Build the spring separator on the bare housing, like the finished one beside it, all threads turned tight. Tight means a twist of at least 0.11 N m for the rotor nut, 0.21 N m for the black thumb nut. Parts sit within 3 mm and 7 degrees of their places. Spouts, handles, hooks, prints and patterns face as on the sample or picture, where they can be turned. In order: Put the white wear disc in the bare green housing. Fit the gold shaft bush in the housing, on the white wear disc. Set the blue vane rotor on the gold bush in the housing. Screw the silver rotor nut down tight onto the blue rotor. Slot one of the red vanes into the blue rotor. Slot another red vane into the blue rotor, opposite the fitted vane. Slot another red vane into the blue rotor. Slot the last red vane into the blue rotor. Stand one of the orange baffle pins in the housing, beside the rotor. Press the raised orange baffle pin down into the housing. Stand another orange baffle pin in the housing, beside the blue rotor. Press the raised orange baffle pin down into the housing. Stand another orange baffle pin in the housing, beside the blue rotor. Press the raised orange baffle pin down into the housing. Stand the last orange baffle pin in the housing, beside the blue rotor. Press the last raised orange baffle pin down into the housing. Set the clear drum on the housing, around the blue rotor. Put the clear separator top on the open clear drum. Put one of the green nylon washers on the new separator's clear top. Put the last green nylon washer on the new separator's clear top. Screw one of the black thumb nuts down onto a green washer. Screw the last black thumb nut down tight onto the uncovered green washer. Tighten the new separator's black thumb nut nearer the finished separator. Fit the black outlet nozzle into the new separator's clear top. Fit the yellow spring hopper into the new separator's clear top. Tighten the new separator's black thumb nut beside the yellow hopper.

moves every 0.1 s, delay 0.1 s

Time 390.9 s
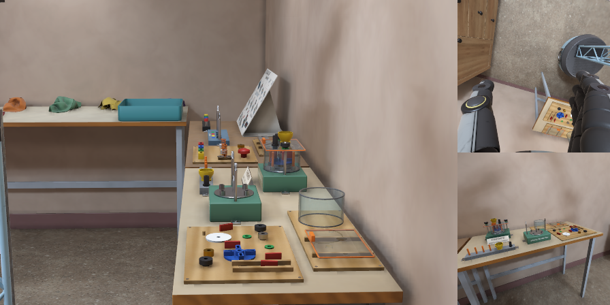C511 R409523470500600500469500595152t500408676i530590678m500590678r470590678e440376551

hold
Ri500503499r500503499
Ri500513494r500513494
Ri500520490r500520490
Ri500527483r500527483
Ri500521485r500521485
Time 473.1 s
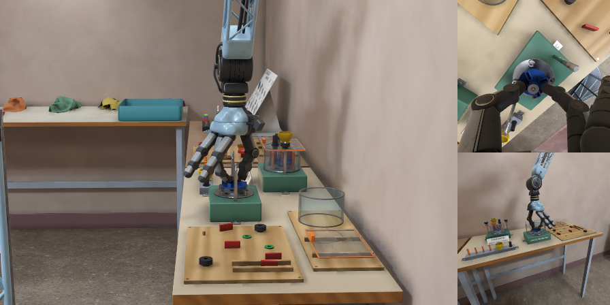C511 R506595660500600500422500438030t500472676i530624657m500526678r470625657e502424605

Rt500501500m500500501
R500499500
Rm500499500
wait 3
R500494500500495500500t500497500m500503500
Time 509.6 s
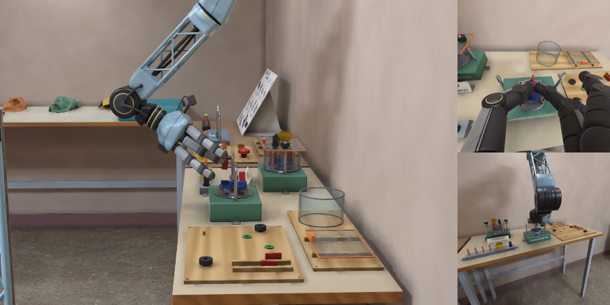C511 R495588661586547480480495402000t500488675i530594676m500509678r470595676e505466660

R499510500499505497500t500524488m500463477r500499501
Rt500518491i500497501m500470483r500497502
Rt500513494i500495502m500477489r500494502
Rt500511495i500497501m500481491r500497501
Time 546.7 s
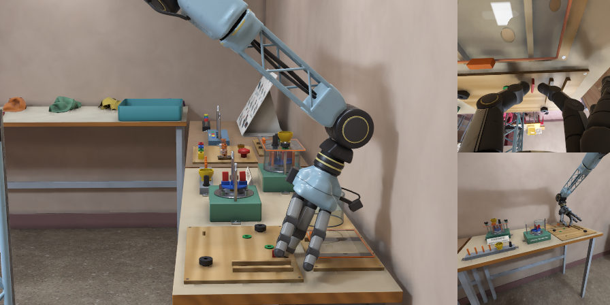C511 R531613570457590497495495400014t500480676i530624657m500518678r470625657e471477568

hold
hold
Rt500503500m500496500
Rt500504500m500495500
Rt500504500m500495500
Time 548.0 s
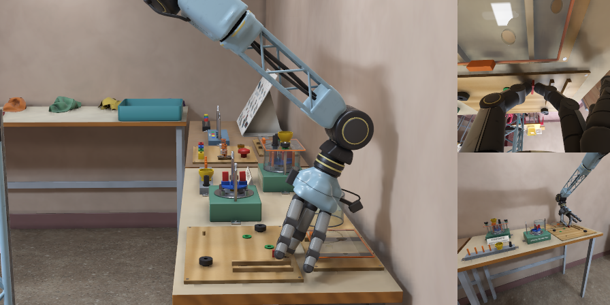C511 R531613570457590497495495400001t500485675i530621660m500509677r470621660e471477568

Ri500492506r500492506
Ri500492506r500492506
Ri500492505r500492505
Ri500492505r500492505
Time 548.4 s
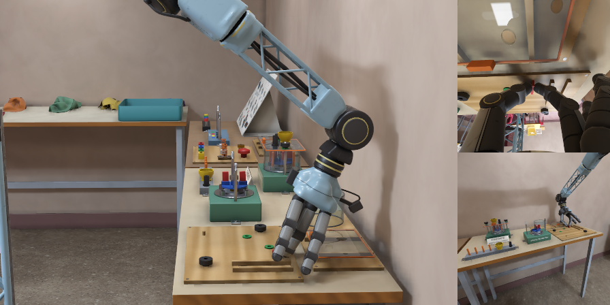C511 R531613570457590497495495400001t500485675i530611667m500509678r470611668e471477568

Rt500511496i500494504m500485493r500495503
R499501500t500519491m500472484r500497502e505494502
Rt500526486i500495503m500462476r500495502e508490504
Ri500495503r500494503e509489505
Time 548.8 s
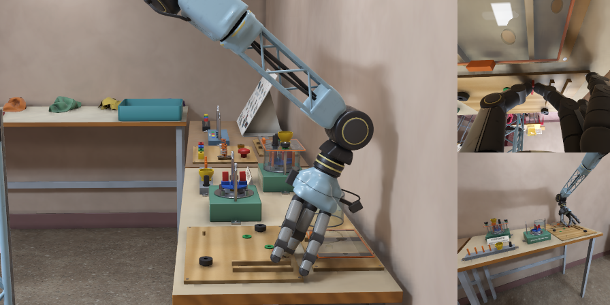C511 R531613570458590497495495400000t500487675i530605672m500508677r470605671e473475568

R499496499t500522489i500495503m500466480r500493503
R499489499t500519491i500495502m500469483r500494503
R498483506500503497500t500515494i500496502m500476488r500493503
R495478516499507493500t500510496i500496502m500483492e490466475
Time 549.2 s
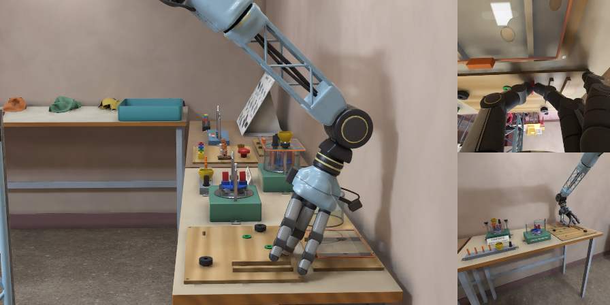C511 R531611570458591497495494400000t500487675i530598675m500508677r470597675e473470566

R490477526498510489500i500496502r500498501
R488479532497512487500t500514494i500498501m500478489
R487481535497514486500t500516492i500499500m500474486r500501500
R488483535497514486500t500520490m500469482
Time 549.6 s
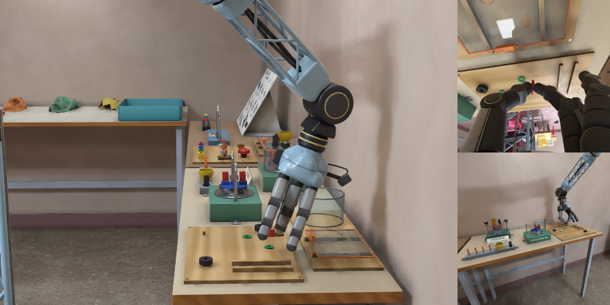C511 R528602581473596498480492402000t500486675i530595677m500509677r470594677e468453555

R488485532496513487500
R489487530496512488500t500517492i500499500m500473485r500499500
R491487530496512489500t500512495i500498501m500481491r500498501e507470504
R490487530495512489500t500514494m500478489
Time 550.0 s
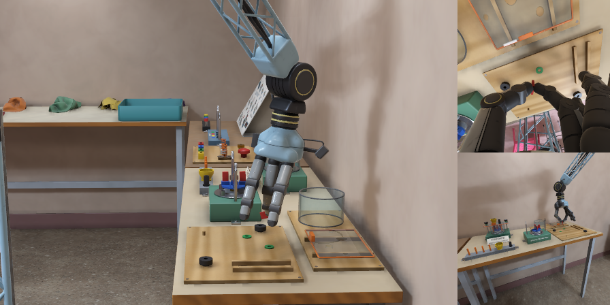C511 R524596594491599495461492408000t500487675i530593677m500509677r470593677e468439554

R490487530494511490500t500513495m500480490
R490488530494511490500t500516493i500501499m500476487r500501500
R491488529494511490500t500518491m500472484r500501499
R491488529493512490500t500521489i500502499m500467481r500501499
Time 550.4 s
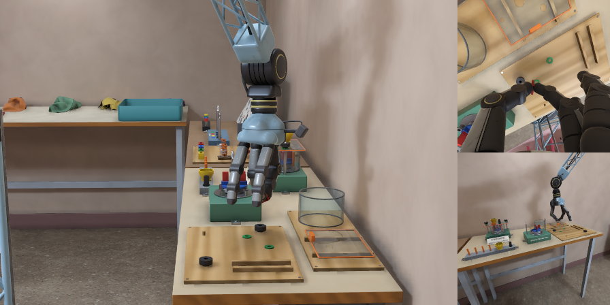C511 R521591606504599487445491417000t500487675i530593677m500509677r470593677e473432558

R490487534491513490500t500524487m500464477e513509513
R490486539490515489500t500525487m500462476
R490484542488516487500
R489482545486517487500e532521540
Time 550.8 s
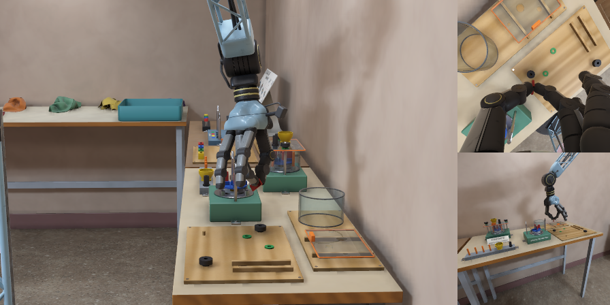C511 R517585621515595473429491430000t500487675i530595676m500509677r470594676e480437565

R487482549484518488500e538529555
R487482551482519488500e541532567
R488484550482519490500e538534573
R488485549482518491500e532534574
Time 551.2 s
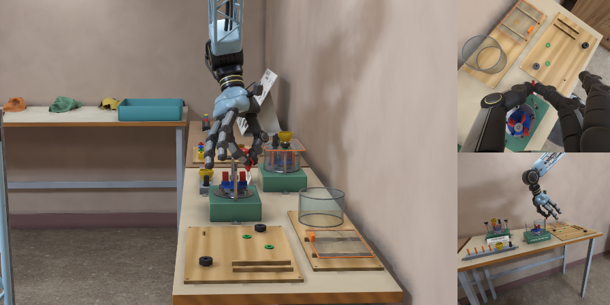C511 R512577640520583448412492453000t500487675i530595676m500509677r470594676e495448589

R489491546482518493500
R489501546481518494500
R489508547481518495500
R491517540482516496500e503548571
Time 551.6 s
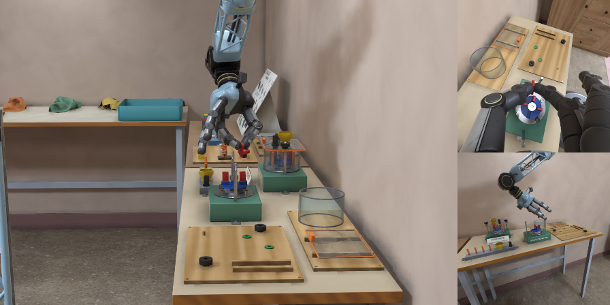C511 R508574659511566426403493479000t500487675i530595676m500509677r470594676e503464620

R494527527484515497500t500522489i500499500m500466479
R496535516485514498500t500519490i500499501m500469482r500499501e492540556
R498534509488511498500e494524552
R499528506492507499500t500514494i500498501m500476488r500498501e496512542
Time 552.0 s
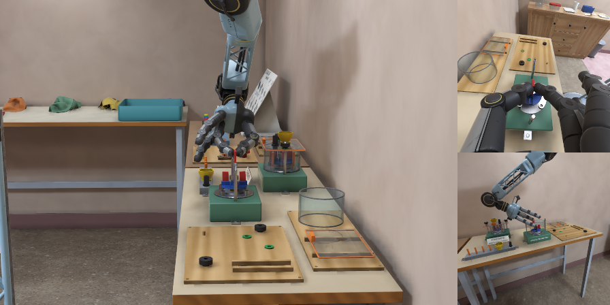C511 R505585669495547412400494502000t500487675i530594677m500509677r470594677e501480644

R500516502497503499500t500517492i500499500m500473485r500499500e498506522
R500506499t500519490m500469482r500501500e500501507
Rr500501499
R500500500t500514493i500498501m500477488r500498501
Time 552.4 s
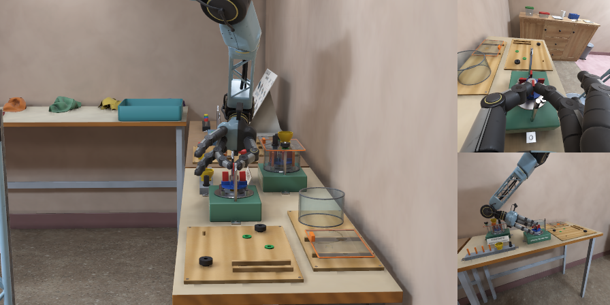C511 R505591669492542410400495507000t500487675i530593677m500509677r470594677e501481650

Rt500510496i500499501m500483492r500498501
Ri500501500r500500501
R500501499r500501499
R500503499499500501500e501497507
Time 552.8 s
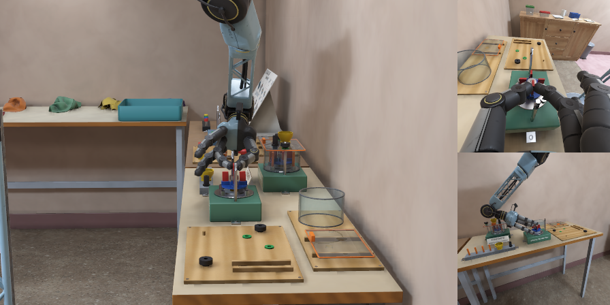C511 R505591670492543410400495507000t500486675i530593677m500509678r470593678e501481650

R500505500e501496511
R501507501500499500500e501496512
R500507500t500511495i500501499r500502500e500498509
Re500499505
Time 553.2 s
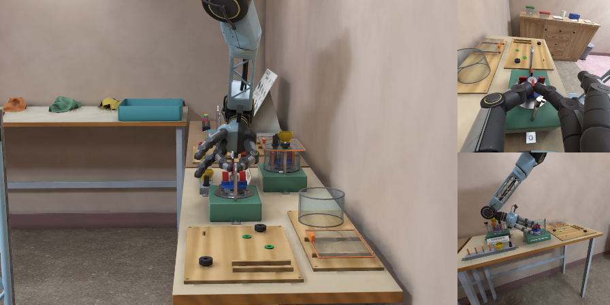C511 R505594670492542409400495506000t500486675i530593677m500509677r470593677e501480654

Rt500512494m500480490r500501500
Rt500515493m500476488
Rt500518492i500501500m500473485
R500502499t500521489m500467480
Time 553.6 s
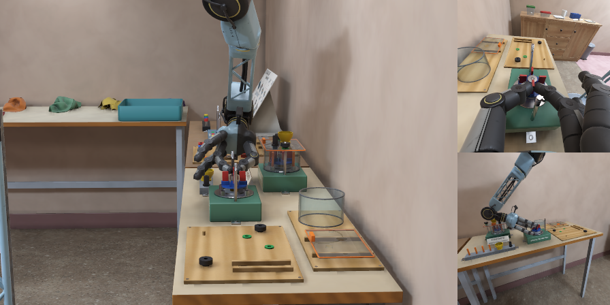C511 R505594670492542409400495506000t500487675i530594676m500509677r470594677e501480655

R500504499t500524487m500464477e500500504
R500506499t500525487m500462476e501497510
R501508500t500524487e501495513
R500507500e500498510
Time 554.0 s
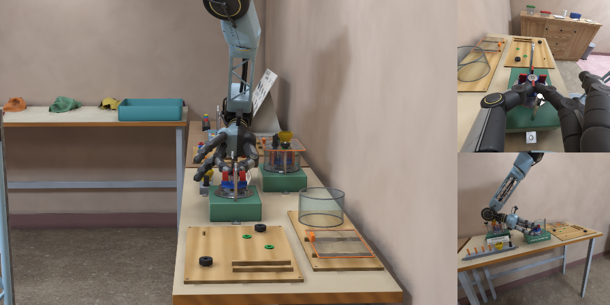C511 R505596670493542409400495506000t500488674i530595676m500509677r470594677e501479658

R500506499e500497509
R500504499e501495508
R500501499e503491507
R500499499e503491505
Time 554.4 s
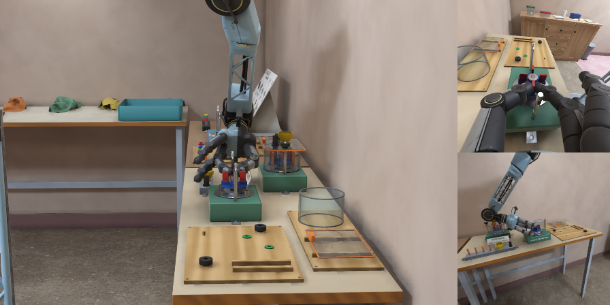C511 R505596670493541409400495506000t500488674i530595676m500509677r470594677e502476662

R500499499
hold
Rt500520490i500498501m500467480r500499500
Rt500515493i500496502m500474486r500496501
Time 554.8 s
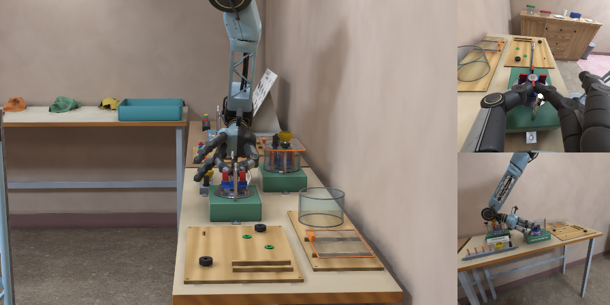C511 R505595670493542410400495506000t500488674i530595677m500509677r470594677e503474662

Rt500508497i500498501m500486494r500498501
Rt500501500i500501499m500498500r500502500e501496505
Rt500500499i500503499m500500499
Rt500500499m500500499
